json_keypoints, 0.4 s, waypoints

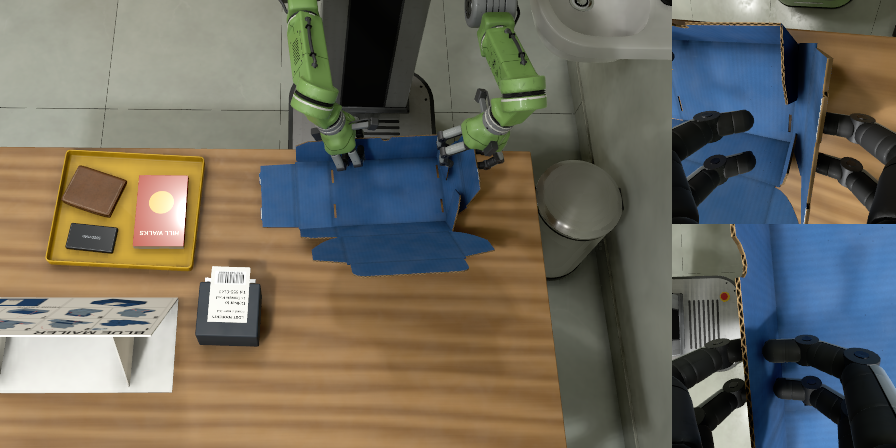R 420 -70 850, 0 37 -93, 100 0 0, 0, tips 18 -22 131, 18 -6 124, -18 -1 128, -18 -17 129. L 474 140 940, 3 -29 -96, -7 95 -29, 44, tips 18 30 131, 18 -30 131, -18 -30 130, -18 30 131. Base. Camera 1250 -186 2399, -40 4 -92, 1 100 4
{"right": {"points": [419.4, -114.1, 962.0, 410.0, -69.8, 850.5, 430.0, -69.8, 850.5], "thumb": [17.9, -22.3, 131.0], "index": [18.4, -6.3, 123.6], "middle": [-18.4, -1.2, 128.4], "ring": [-18.4, -17.0, 129.3]}, "left": {"points": [470.1, 174.6, 1055.2, 471.3, 170.4, 931.1, 475.7, 109.0, 949.9], "thumb": [18.2, 30.4, 131.0], "index": [18.4, -29.9, 130.7], "middle": [-18.4, -30.1, 130.4], "ring": [-18.4, 30.1, 130.6]}, "base": [0.0, 0.0, 0.000]}

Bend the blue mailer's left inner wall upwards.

{"right": {"points": [419.5, -113.6, 962.2, 410.0, -69.8, 850.5, 430.0, -69.8, 850.5], "thumb": [18.9, -18.0, 129.1], "index": [19.4, -17.0, 114.8], "middle": [-17.4, -15.3, 118.0], "ring": [-17.9, 3.7, 115.8]}, "left": {"points": [475.8, 111.4, 1067.0, 476.6, 106.1, 942.9, 480.9, 45.2, 962.0], "thumb": [18.5, 30.1, 130.5], "index": [18.4, -29.6, 130.8], "middle": [-18.4, -30.3, 130.6], "ring": [-18.4, 29.8, 130.2]}, "base": [-0.3, -0.2, 0.000]}
